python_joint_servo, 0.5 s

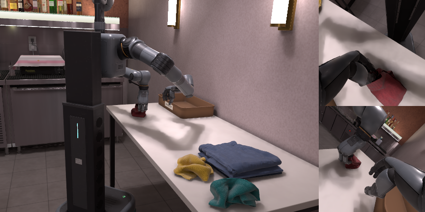R joints -56 64 17 112 -47 53 78, 298 -348 937, 16 27 -95, 51 80 31, 38, tips 17 20 124, 26 74 125, 6 74 125, -15 74 121. L joints 64 1 -92 103 62 -81 -31, 260 -170 868, 44 29 -85, 71 46 53, 0, tips 17 -42 122, 25 -58 124, 6 -59 124, -13 -54 121. Torso joints 725. Base. Camera -1388 -1015 1367, 89 38 -25, 40 -91 4
right.servo_j([-0.973, 1.116, 0.297, 1.946, -0.828, 0.917, 1.366])
right.gripper.move(0.038)
right.move_thumb(0.017, 0.020, 0.124)
right.move_index(0.026, 0.074, 0.125)
right.move_middle(0.006, 0.074, 0.125)
right.move_ring(-0.015, 0.074, 0.121)
left.servo_j([1.118, 0.017, -1.599, 1.790, 1.074, -1.413, -0.539])
left.gripper.move(0.000)
left.move_thumb(0.017, -0.042, 0.122)
left.move_index(0.025, -0.058, 0.124)
left.move_middle(0.006, -0.059, 0.124)
left.move_ring(-0.013, -0.054, 0.121)
torso.move(0.725)
base.move(0.000, 0.000, 0.000)

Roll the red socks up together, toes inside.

left.servo_j([1.104, 0.123, -1.507, 1.872, 1.150, -1.402, -0.597])
left.move_thumb(0.019, -0.056, 0.117)
left.move_index(0.024, -0.048, 0.120)
left.move_middle(0.006, -0.054, 0.122)
left.move_ring(-0.013, -0.055, 0.121)
